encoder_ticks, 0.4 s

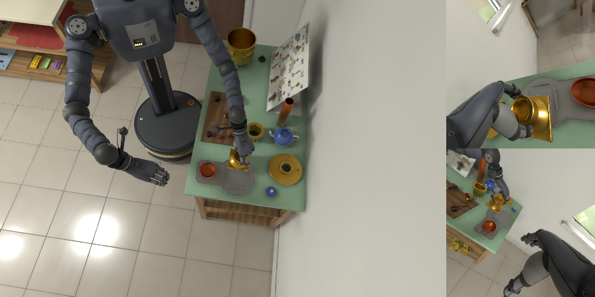R joints 65 25 -39 67 72 -83 -33, 667 -157 282, 0 0 -100, 51 86 0, 96, tips 15 -12 123, 21 106 124, 4 106 125, -13 107 122, -28 104 102. L joints 37 19 -23 78 20 -72 17, 669 228 121, -1 0 -100, -100 2 1, 61, tips 15 -9 125, 23 -84 125, 6 -85 125, -10 -43 56, -22 -42 51. Torso joints 720. Base. Camera 1086 -44 1313, -37 16 -92, 38 93 1
2790,2332,1605,2807,2862,1107,1670,96,15,-12,123,21,106,124,4,106,125,-13,107,122,-28,104,102,2474,2266,1791,2936,2273,1229,2236,61,15,-9,125,23,-84,125,6,-85,125,-10,-43,56,-22,-42,51,720,0,0,2048

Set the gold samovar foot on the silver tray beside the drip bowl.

2788,2334,1606,2813,2862,1106,1674,96,15,-12,123,21,106,124,4,106,125,-13,107,122,-28,104,102,2558,2177,1761,2704,2235,1360,2222,46,16,-30,122,22,-74,125,6,-74,123,-10,-43,56,-21,-41,52,720,0,0,2048
